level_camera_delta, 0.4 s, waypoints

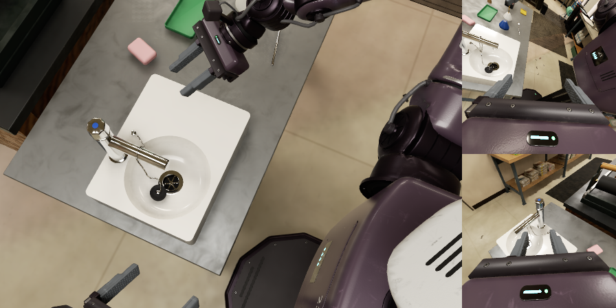R -87 695 375, -75 57 -33, -41 0 91, 44. L -104 662 3, 56 52 64, 82 -40 -40, 110. Camera 1014, 0 95 31, 100 0 0

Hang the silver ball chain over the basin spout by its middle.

done
